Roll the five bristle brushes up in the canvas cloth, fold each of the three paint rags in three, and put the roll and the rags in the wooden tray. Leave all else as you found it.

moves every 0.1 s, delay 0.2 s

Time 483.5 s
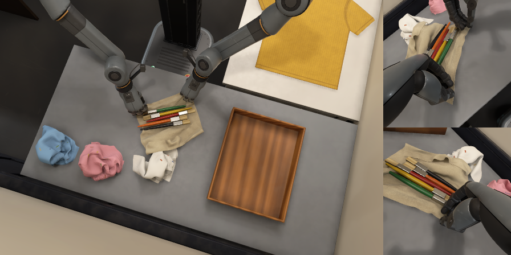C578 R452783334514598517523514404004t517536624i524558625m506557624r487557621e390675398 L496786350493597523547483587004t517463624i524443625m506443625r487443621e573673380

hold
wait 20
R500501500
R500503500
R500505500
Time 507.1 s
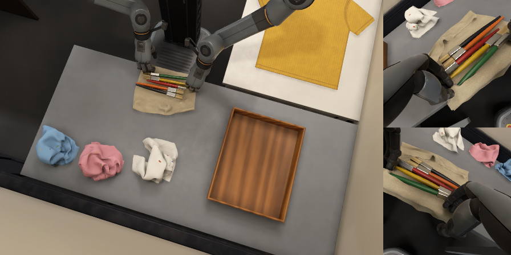C578 R460785382519598505475509404036t516520624i526573624m506573625r485573621e378698425 L501786361493598521537483591004t517464624i524443625m506444624r486443621e578674386

R500493499m500518499r498517499 L501494500t500517500i502483500m500468499r498483500
R500491499500500500500m500508500r499508499e497495496 L500492500499500500500t500518500i502483500m500469496
R500491500498500501500m500499500r500499500e498496497 L499491501497500501500t500517500i501484500m500474494r499486500
R501492502495500502500m500495500e500500501 L499492505495499502500m500497500r499489500
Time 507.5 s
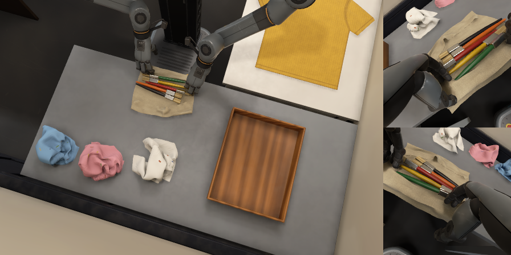C578 R460783382520598505475510404067t516507624i527587625m506593624r483592621e377697425 L501784361493598521537483591046t517480624i526425625m506412625r485425621e579672386

R502495504492501503500m500495500e503505503 L500496509491498503500m500511503
R502499504489501504500r500498500 L500499511488498504500m500515504
R502501503488501504500 L500500512487498505500m500509501
R502501504487501504500 L499501512486498506500
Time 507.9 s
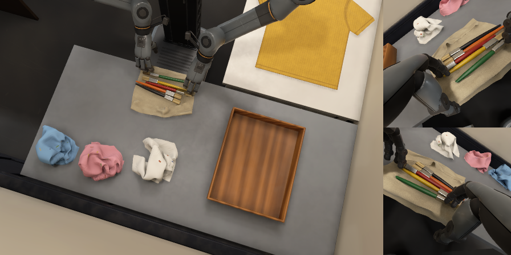C578 R460780382516599496474500403066t516505624i527588624m506589624r484589621e377697425 L501782363490599510536494593069t517494624i527412625m506406624r484413621e581673390

R501501504487501505500 L499502512485498506500e502515516
R502501504487500505500 L499502512485497505500
R502502503487500504500 L499501512486497505500
R502502504488501504500e513509502 L498502512486498505500
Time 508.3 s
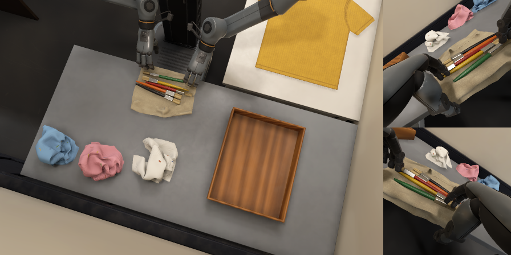C578 R461780383509597477473480406066t516505624i527588624m506588624r484588621e381702428 L500782368482598488532517593067t516495624i527412625m506411624r484412621e583679398

R502502504488501505500e514508501 L499502511486498505500
R502503503487501505500 L499503509486499505500
R501505503486500504500 L500505507486500505500
R501506503487499504500 L500506505486500505500
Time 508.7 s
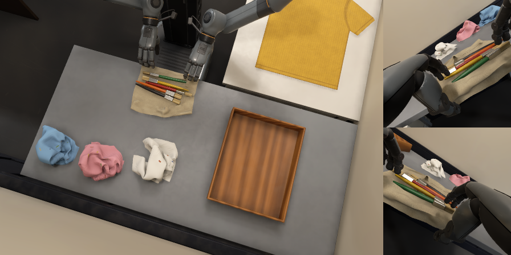C578 R461781384502591458474460412066t516505624i527588624m506588624r484588621e386706429 L500782372476591467527539588067t516495624i527412625m506412624r484412621e582686404

R501506502487499505500 L500507503486500504500
R501507502486499505500 L500507502486501503500
R501507503486500504500e517512512 L501507502486501504500
R501507503487500504500e516513517 L501507502487501504500
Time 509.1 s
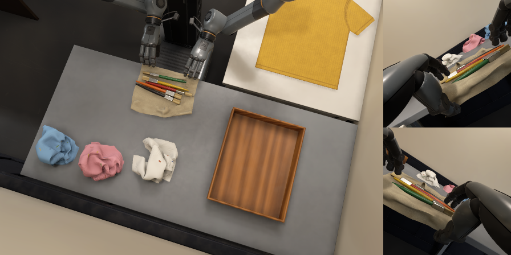C578 R462783384497580440478441422066t516505624i527588624m506588624r484588621e393711432 L499784373470580448523559577067t516495624i527412625m506412624r484412621e578694408

R500507503487499505500e517512519 L500508503487501504500
R501507502487499504500e519511518 L500508503487500503500
R501507502487499504500e520510517 L500507502487500503500
R500506502489499504500e519508515 L500506501489501503500
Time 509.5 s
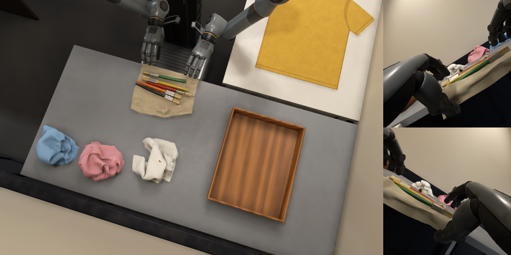C578 R462785385493565425483425436066t516505624i527588624m506588624r484588621e400716438 L500787374465565433520575563067t516495624i527412625m506412624r484412621e572702410

R500505501493499502500e514505511 L500504501492501502500
R500503501496500501500e509503507 L500502501496500501500
hold
L500500500500500500500
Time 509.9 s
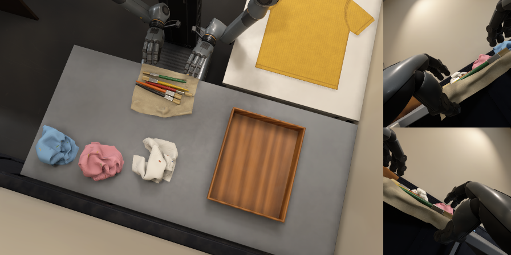C578 R462787385491553416487416448066t516505624i527588624m506588624r484588621e408720445 L499789374462553424518585550067t516495624i527412625m506412624r484412621e565708413

hold
hold
R500502498 L499503497
R499505496 L498505495
R498507494e505502505 L498506493
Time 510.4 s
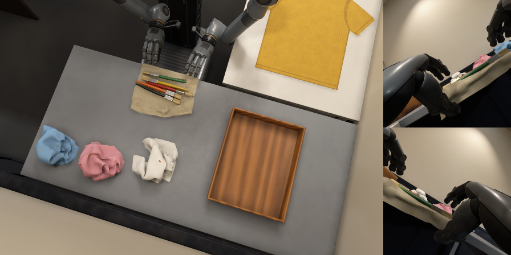C578 R462787385490553416487415448066t516505624i527588624m506588624r484588621e409720445 L500789374462553424518585550067t516495624i527412625m506412624r484412621e564709413

R497508493e506502506 L498507491
R497506492 L497506489
R498504490 L498505487
R498502488 L498503487
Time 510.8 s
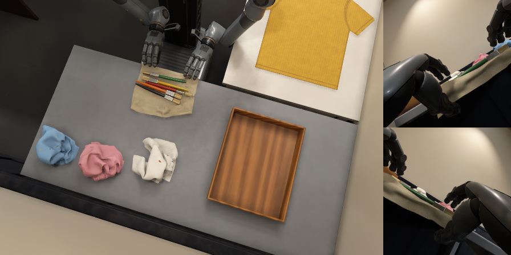C578 R461790383490553416487415449066t516505624i527588624m506588624r484588621e411721447 L498791372462553424518585550067t516495624i527412625m506412624r484412621e561710413

R497501487 L498501486
R497500487 L498500485
R497500487 L498500486
R497500488 L498499487
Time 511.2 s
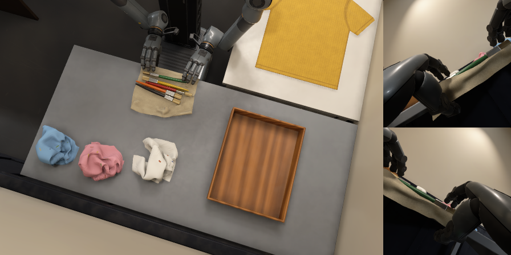C578 R460791378491553415487415449066t516505624i527588624m506588624r484588621e413720445 L497792367462553424518585550067t516495624i527412625m506412624r484412621e559711411

R497499490 L499499489
R498497494 L500498494
R500496499 L501495498
R502495501 L502494501
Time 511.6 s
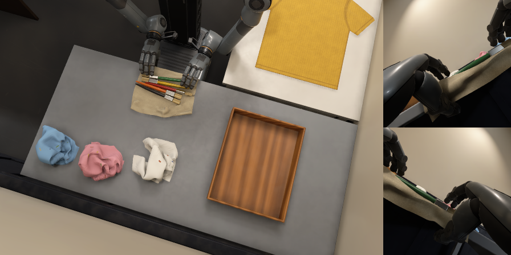C578 R459791373491553416487415449066t516505624i527588624m506588624r484588621e412720443 L495792362462553424518585550067t516495624i527412625m506412624r484412621e558711409

R502495503 L501495503
R502495505 L501496505
R501496506 L501496507
R502496506 L502496507
